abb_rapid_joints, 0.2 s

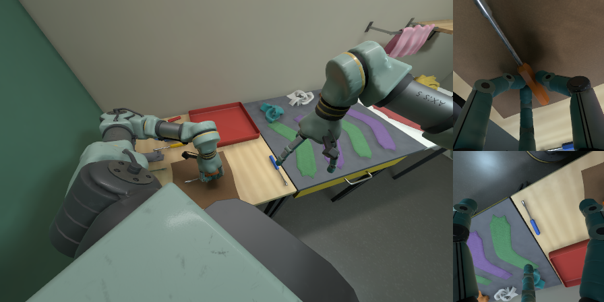R joints 95 5 -81 92 -128 124 135, 449 55 231, 0 0 -100, 0 100 0, 142, tips 0 -82 147, 71 41 147, -71 41 147. L joints 36 68 -54 141 -152 116 85, 292 305 38, 1 0 -100, 54 84 0, 13, tips 0 19 146, 8 -9 142, -7 -9 142. Torso joints 360. Base. Camera 85 51 590, 49 41 -77, 64 -77 0
T_ROB_R: MoveAbsJ [94.9,5.0,-80.6,92.0,-128.0,123.9,134.7], vmax, fine, tool0;
T_ROB_R: g_MoveTo 142.1;
T_ROB_R: Set_thumb [0.0,-81.8,146.7];
T_ROB_R: Set_index [70.7,40.8,146.7];
T_ROB_R: Set_middle [-70.7,40.8,146.7];
T_ROB_L: MoveAbsJ [36.3,68.1,-53.8,141.3,-151.8,115.5,85.1], vmax, fine, tool0;
T_ROB_L: g_MoveTo 12.7;
T_ROB_L: Set_thumb [0.0,19.5,145.8];
T_ROB_L: Set_index [8.2,-8.7,142.4];
T_ROB_L: Set_middle [-7.5,-8.8,142.4];
Set_torso [360.2];
Set_base [0.0,0.0,0.0];

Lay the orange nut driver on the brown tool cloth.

T_ROB_L: MoveAbsJ [34.8,67.5,-54.5,140.5,-153.2,114.2,85.5], vmax, fine, tool0;
T_ROB_L: g_MoveTo 0.0;
T_ROB_L: Set_thumb [0.0,7.0,140.0];
T_ROB_L: Set_index [3.3,-1.7,138.7];
T_ROB_L: Set_middle [-2.2,-1.2,137.8];
Set_base [0.1,-0.1,0.0];
